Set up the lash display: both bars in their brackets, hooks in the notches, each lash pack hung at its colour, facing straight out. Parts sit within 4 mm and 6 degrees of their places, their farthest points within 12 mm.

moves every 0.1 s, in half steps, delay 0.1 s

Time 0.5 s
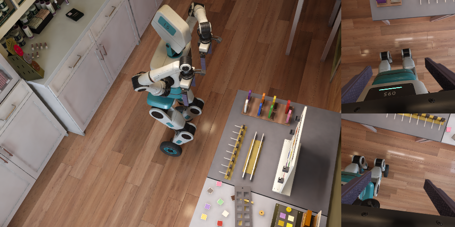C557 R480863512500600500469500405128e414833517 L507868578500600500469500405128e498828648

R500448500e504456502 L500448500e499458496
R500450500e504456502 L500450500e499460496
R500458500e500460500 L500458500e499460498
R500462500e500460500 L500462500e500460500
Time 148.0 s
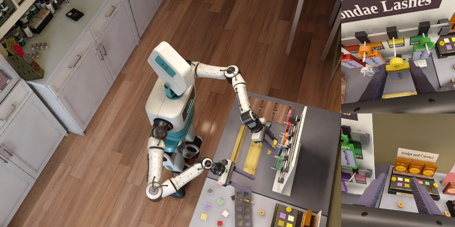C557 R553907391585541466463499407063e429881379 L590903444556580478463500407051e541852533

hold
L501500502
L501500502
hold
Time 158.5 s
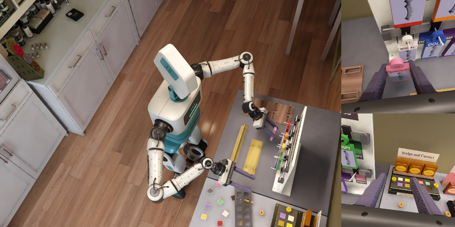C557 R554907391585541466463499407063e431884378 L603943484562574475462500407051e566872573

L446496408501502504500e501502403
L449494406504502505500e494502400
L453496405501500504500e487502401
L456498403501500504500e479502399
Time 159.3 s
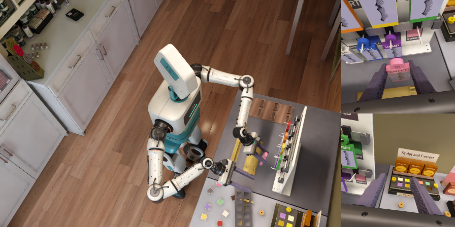C557 R554907391585541466463499407063e431884378 L582942442558578477463500407051e560874529

L490500445500500503500
L509502459e478502464
L524506472e486500478
L529506482
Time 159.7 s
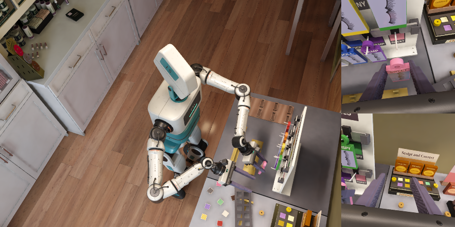C557 R554907391585541466463499407063e431884378 L580942430556580478463500407051e554876518

L520504490
hold
hold
hold
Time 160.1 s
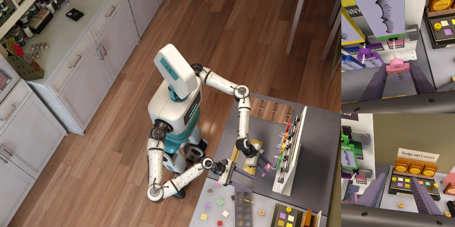C557 R554907391585541466463499407063e431883378 L584943427556580477462500407051e553876516

L508504497
L517506493
L521508492500500497500
L521506492
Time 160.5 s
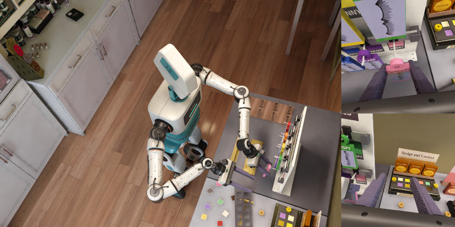C557 R554907391585541466463499407063e431883378 L586943426556579477463500407051e552877515

L526506491498500497500
L525510490
L521506492499502496500
L519504491497500492500
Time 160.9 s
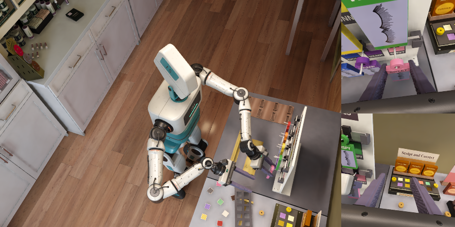C557 R554907391585541466463499407063e431883378 L591945424558578477463500407051e551879514

L519506491497500492500
L517504493497500492500
L509500496
hold
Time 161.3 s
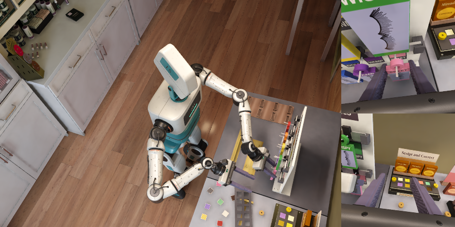C557 R554907391585541466463499407063e431883378 L595946422562575475462501407051e550880513

hold
hold
L502500499500500500513
hold
hold
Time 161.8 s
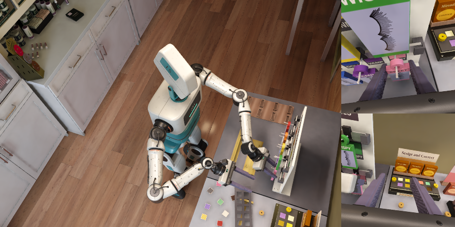C557 R554907391585541466463499407063e431883378 L595946422562574475462500407051e550881513

hold
L498498501
L489488505
L478474511
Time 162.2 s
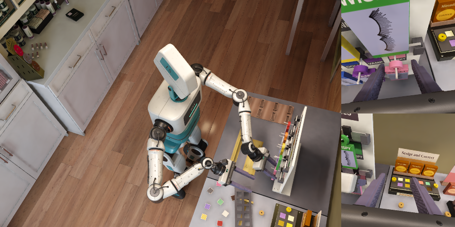C557 R554907391585541466463499407063e431883378 L595946422562574475462500407064e550881513

L466464515e513472515
L457460522e515466517
L452468530e518474524
L447480539e517480527
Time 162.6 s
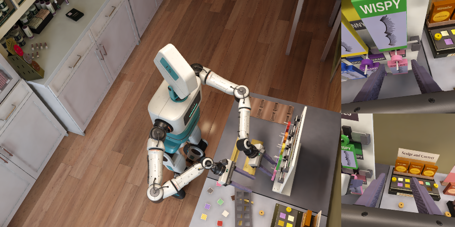C557 R554907391585541466463499407063e431883378 L588939426562574475462500407064e553875516

L439488549e517484527
L431492558e518486531
L428492560e514486527
L432494559e511486522
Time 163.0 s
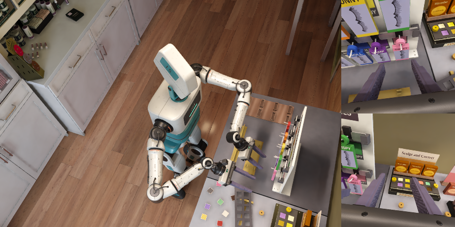C557 R554907391585541466464499407063e431883378 L574935436562574474462500408064e557871523

L447494546
L464498532
L481500514
L494502505
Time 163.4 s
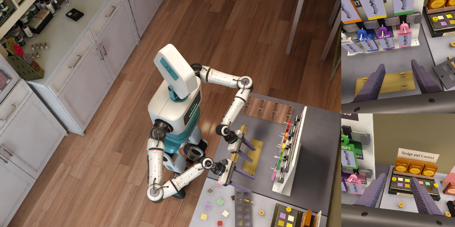C557 R554907391585541466463499407063e431883378 L563933446563574474462500407064e559869526

hold
hold
L513504488
L531508475499500498500
